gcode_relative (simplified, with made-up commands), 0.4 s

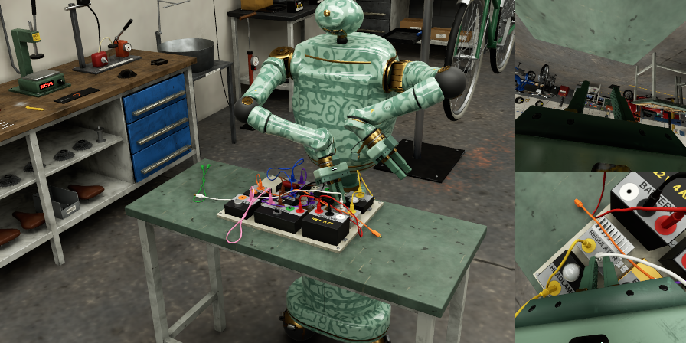R 360 149 925, 27 46 -85, 86 -50 0, 11. L 358 360 1078, -1 74 -67, -100 -2 -1, 40. Base. Camera 1938 888 1877, -75 -51 -43, -54 84 -5

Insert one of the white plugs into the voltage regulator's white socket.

T1 G91 G1 X0.1 Y-0.7 Z-7.3 A0.0 B0.0 C0.0 S0.3
